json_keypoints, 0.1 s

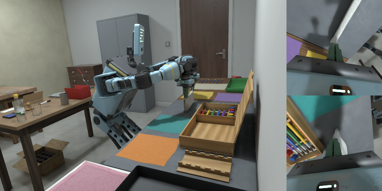R 609 -94 123, 0 -1 -100, -97 24 0, 2. L 607 109 122, 0 1 -100, -97 -25 0, 2. Base. Camera 965 -1391 495, -46 85 -25, 89 45 -9
{"right": {"points": [608.9, -93.6, 242.6, 619.4, -96.8, 122.6, 597.9, -91.6, 122.6]}, "left": {"points": [607.0, 108.5, 242.3, 595.9, 106.5, 122.4, 617.3, 112.0, 122.3]}, "base": [0.0, 0.0, 0.000]}

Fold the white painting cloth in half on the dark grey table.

{"right": {"points": [622.0, -94.1, 255.6, 633.2, -97.5, 135.6, 610.9, -92.0, 135.6]}, "left": {"points": [622.0, 108.5, 254.3, 610.3, 106.5, 134.3, 633.4, 112.5, 134.3]}}
